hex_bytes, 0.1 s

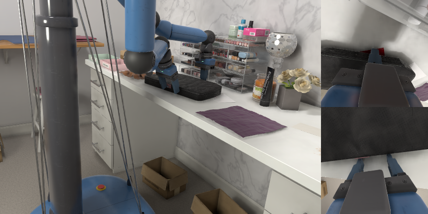R 65 348 1296, 26 91 32, 71 5 -70, 70. L 245 347 1468, 0 100 0, 69 0 -73, 0. Base. Camera 1126, 2 32 95, 100 -6 0

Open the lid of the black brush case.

81780280B8037FB80E42A800800800800800800F4C800800800
